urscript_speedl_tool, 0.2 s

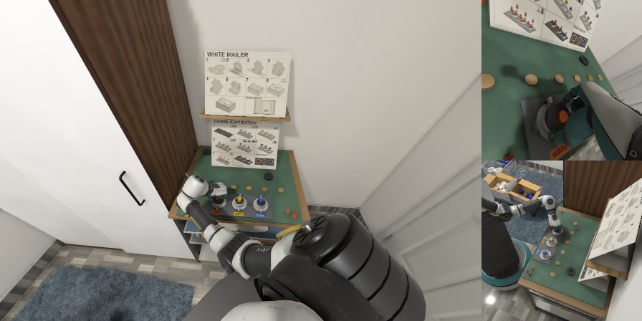R -114 699 487, 0 100 0, 76 0 65, 36, tips 16 11 125, 15 79 125, 7 45 63, -10 41 57, -22 42 51. Base. Head -43 42. Camera 754, 0 67 74, 100 0 0

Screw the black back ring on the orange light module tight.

speedl(in_tool([-0.001, 0.000, 0.004, 0.01, 0.01, 1.97]), a=5)
rq_move(200)
set_thumb([0.000, 0.000, 0.000])
set_index([0.000, 0.000, 0.000])
set_middle([0.000, 0.000, 0.000])
set_ring([0.000, 0.000, 0.000])
set_little([0.000, 0.000, 0.000])
set_base([0.000, 0.000, 0.00])
set_head([0.00, 0.00])
